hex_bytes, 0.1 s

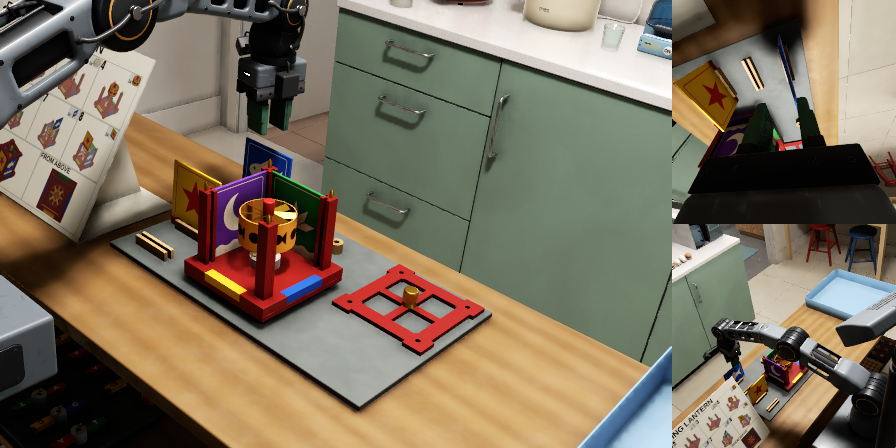R -60 490 1226, -1 100 0, 75 1 67, 32. Base. Camera 661, 5 47 88, 100 -10 0

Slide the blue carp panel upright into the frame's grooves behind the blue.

81F82285480280A788A87800800800
